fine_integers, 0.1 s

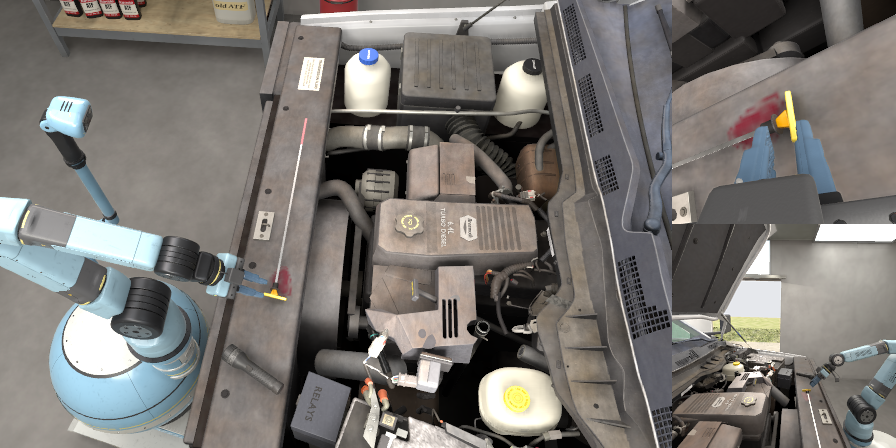R 491 74 1172, 63 26 -73, 5 -95 -29, 22. Camera 842 -426 2322, -16 53 -83, 96 29 0
49133,7375,117239,-26751,721,-9644,2163

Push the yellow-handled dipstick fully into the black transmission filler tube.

49768,7454,115525,-26752,724,-9637,2163
